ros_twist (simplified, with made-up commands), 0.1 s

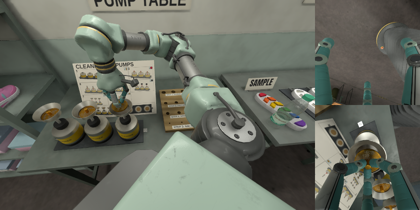R 405 -211 226, 0 0 -100, 13 99 0, 8, tips 0 -11 146, 11 6 146, -11 6 146. L 301 384 188, 0 0 -100, 33 -95 0, 142, tips 0 82 147, 71 -41 147, -71 -41 147. Base. Head -50 48. Camera 75 -60 568, 43 -52 -74, -77 -64 0

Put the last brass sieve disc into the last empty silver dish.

right_twist: {linear: {x: -0.002, y: -0.004, z: -0.063}, angular: {x: 0.00, y: 0.00, z: 0.00}}
right_gripper: {position: 0.000}
right_thumb: {thumb_x: 0.000, thumb_y: 0.000, thumb_z: 0.000}
right_index: {index_x: 0.000, index_y: 0.000, index_z: 0.000}
right_middle: {middle_x: 0.000, middle_y: 0.000, middle_z: 0.000}
left_twist: {linear: {x: 0.000, y: 0.000, z: 0.000}, angular: {x: 0.00, y: 0.00, z: 0.00}}
left_gripper: {position: 0.142}
left_thumb: {thumb_x: 0.000, thumb_y: 0.000, thumb_z: 0.000}
left_index: {index_x: 0.000, index_y: 0.000, index_z: 0.000}
left_middle: {middle_x: 0.000, middle_y: 0.000, middle_z: 0.000}
cmd_vel: {linear: {x: 0.000, y: 0.000}, angular: {z: 0.00}}
head: {pan: 0.00, tilt: 0.00}
